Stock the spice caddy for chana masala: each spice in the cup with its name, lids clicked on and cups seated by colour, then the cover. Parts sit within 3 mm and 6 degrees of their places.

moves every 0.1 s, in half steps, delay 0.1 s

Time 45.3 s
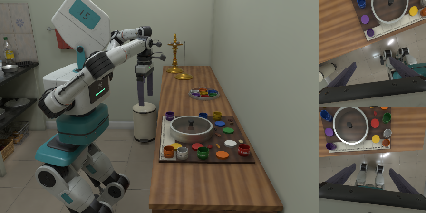C523 R486618561500600500475500403128e450559496 L483617646500600500475500403128e435567701

hold
B500500494
B500500480
B500500462
R501500497 L501500497 B500500448
B500500441
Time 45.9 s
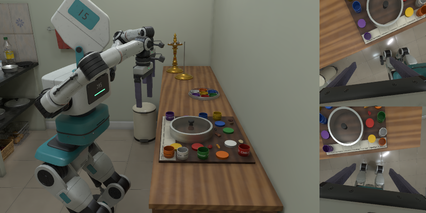C523 R484618554500600500468500405128e445559493 L488617639500600500468500405128e442567699

R499500498 B500500443
B500500453
B500500469
B501500486
R501500502 B508500487
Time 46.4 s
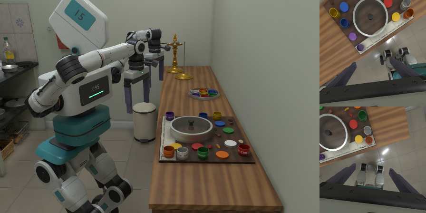C523 R479618539500600500452500412128e427560484 L497617622500600500452500412128e464567687

R501500502 B521500474
B533499456
B542498444
B545497438
R499500498 B543497441
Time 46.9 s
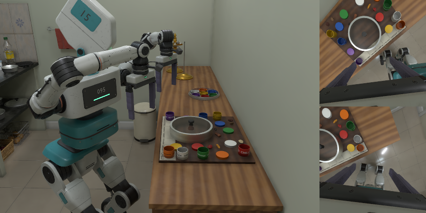C523 R486618516500600500438500421128e426559471 L517617595500600500438500421128e495567665

B536498450
B525499465
B512500483
R499498506 L499498506
hold
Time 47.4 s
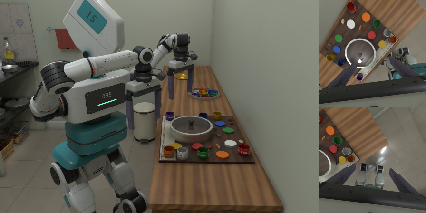C523 R488618500500600500430500429128e424560461 L528617575500600500430500429128e514567647

hold
hold
hold
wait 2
L503500501
L507500503500496500500
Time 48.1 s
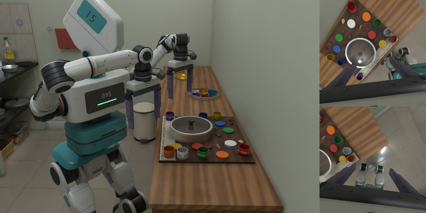C523 R488618501500600500430500429128e424559462 L528617576500600500430500429128e514567647

L513500509499492498500e495504508
L522498512498490497500e491506513
L531498519496486498500e488508515
L536500524495482496500e487512517
L542502530497480495500e488516522
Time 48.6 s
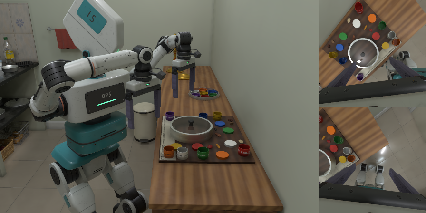C523 R488618501500600500430500429128e424560462 L534617579502600498437499422128e512569650

L547504537497476495500e485516521
L551506544497474495500e484522524
L552510550495472496500e484526524
L553514554495470496500
L551520560496470498500
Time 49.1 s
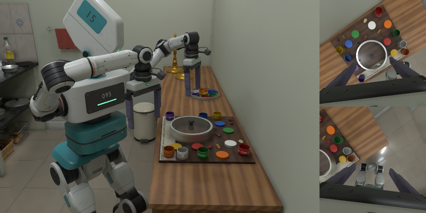C523 R488618501500600500430500429128e424560462 L548619592507600494460497408128e508577658

L549526564499470498500e488532522
L547530565499468498500e491538520
L545536564498470501500e493540519
L539542563499472503500e495538515
L534546562502474503500e497542514
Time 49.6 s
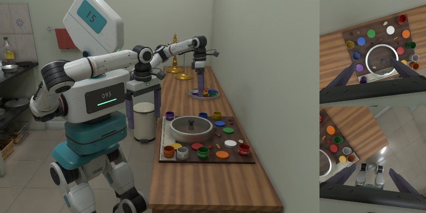C523 R488618501500600500430500429128e424559462 L561628609508599493487494401128e505587663

L530548556502476503500e499540510
L526550550503478505500e501540509
L521550546503480505500e503536505
L518548541503482505500e502532503
L515546535505484504500e506532501
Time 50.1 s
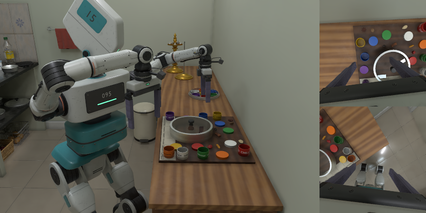C523 R488618501500600500430500429128e424560462 L568642623504600495508495400128e505597665

L511540529505488504500e503524501
L509536525505490504500e504520500
L505530520505492504500e504522500
L506522513504494502500e506516499
L505518511503494501500e500508500
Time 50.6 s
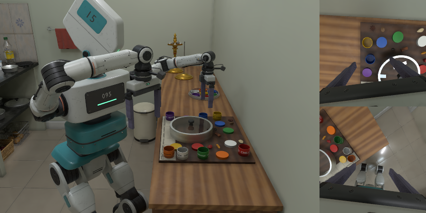C523 R488618501500600500430500429128e424559462 L570651629500600500517500401128e507603665

L501510506e498502501
L500504504e498502501
L500500500500500500500e502500499
Le502500499
hold
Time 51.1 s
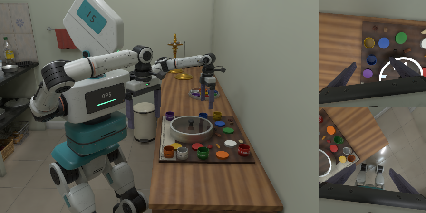C523 R488618501500600500430500429128e424560462 L570652630500600500519500402128e506603665

L500500500500500500460
L510500501500500500460
L523500500501500497460
L544500499501500494500
L560498498502500492460
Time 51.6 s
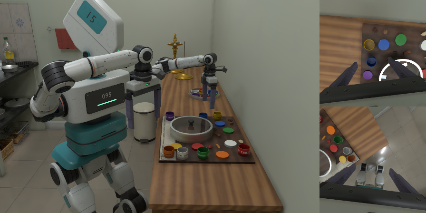C523 R488618501500600500430500429128e424560462 L575652629502600500519500402096e510603663

L579500498501500487460
L595502497504500483460
L605510498504500483465
L607522497504500483500
L586536498504500483500
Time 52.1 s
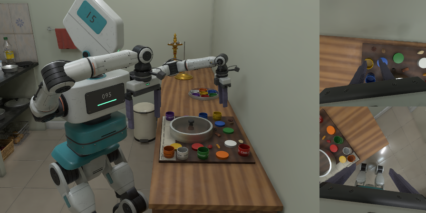C523 R488618501500600500430500429128e424560462 L597654629513599502519500402045e520604656

L557546500504500483500
L529536501
L510516501
hold
hold
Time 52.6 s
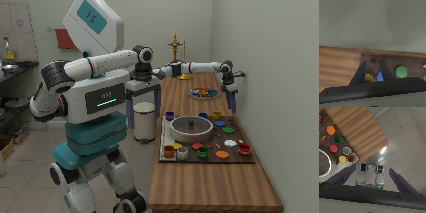C523 R488618501500600500430500429128e424560462 L608661628521598504519500402045e524605652

hold
hold
L497536499
L496568498
L499576498
L499562498499500498500
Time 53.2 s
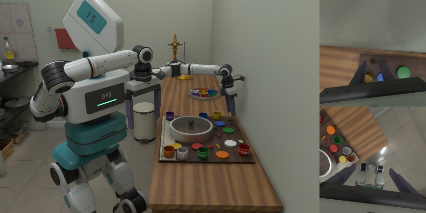C523 R488618501500600500430500429128e424560462 L608671628521598504519500402045e523605652

L500536500
hold
hold
L500498500500500500481
hold
L500500500
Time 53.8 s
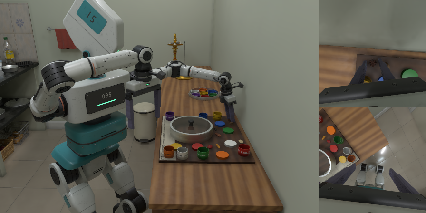C523 R488618501500600500430500429128e424560462 L608677628522598504519500402045e523605653

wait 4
L500500500500500500494
hold
hold
L500486500
L497470499499500503500
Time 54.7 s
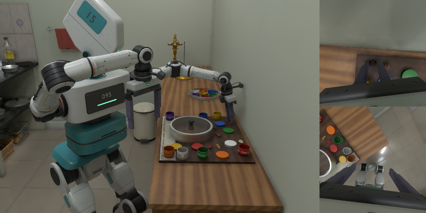C523 R488618501500600500430500429128e424560462 L608677628522598504519500402030e523605653

L488454500499500506500
L478444502500498507500
L455438504499498510500
L430440506499498513500
L407456506497498514500e457496536
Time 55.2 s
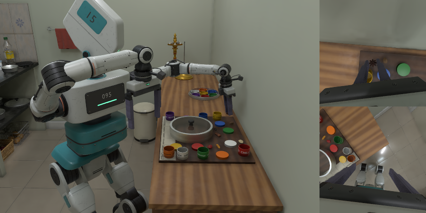C523 R488618501500600500430500429128e424560462 L601663629516599503520500402030e519603656

L395476506495498515500e444498542
L389496508496496517500e437496542
L392512508496496517500e436494537
L414530506497498514500e449498527
L443538503497498511500e470502516
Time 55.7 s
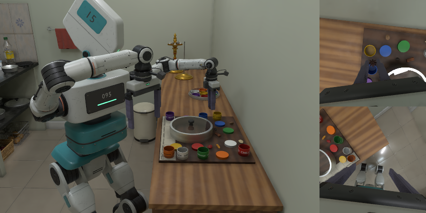C523 R488618501500600500430500429128e424560462 L575659631505600501522500403030e506602665

L472528501
L493512500499500503500
hold
hold
L494506499
